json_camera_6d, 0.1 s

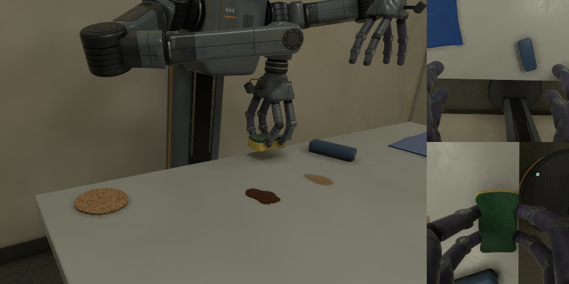R 152 -14 939, -7 95 31, -53 -30 79, 42, tips 22 -29 176, 22 32 177, -22 31 176, -22 -31 176. L 475 -239 972, -6 95 32, -82 13 -56, 151, tips 22 88 176, 22 -88 176, -22 -88 176, -22 88 176. Camera 333, 6 -95 -32
{"right": {"position": [0.152, -0.014, 0.939], "rotation": [-0.845, 0.114, -0.522, -0.530, -0.299, 0.793], "gripper": 0.042, "thumb": [0.022, -0.029, 0.176], "index": [0.022, 0.032, 0.177], "middle": [-0.022, 0.031, 0.176], "ring": [-0.022, -0.031, 0.176]}, "left": {"position": [0.475, -0.239, 0.972], "rotation": [0.569, 0.296, -0.768, -0.820, 0.130, -0.557], "gripper": 0.151, "thumb": [0.022, 0.088, 0.176], "index": [0.022, -0.088, 0.176], "middle": [-0.022, -0.088, 0.176], "ring": [-0.022, 0.088, 0.176]}}

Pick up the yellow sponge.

{"right": {"position": [0.133, -0.010, 0.898], "rotation": [-0.846, 0.114, -0.521, -0.530, -0.301, 0.793], "gripper": 0.027, "thumb": [0.022, -0.026, 0.175], "index": [0.022, 0.026, 0.175], "middle": [-0.022, 0.026, 0.175], "ring": [-0.022, -0.026, 0.175]}, "left": {"position": [0.474, -0.239, 0.972], "rotation": [0.568, 0.296, -0.768, -0.820, 0.131, -0.557], "gripper": 0.151, "thumb": [0.022, 0.088, 0.176], "index": [0.022, -0.088, 0.176], "middle": [-0.022, -0.088, 0.176], "ring": [-0.022, 0.088, 0.176]}}
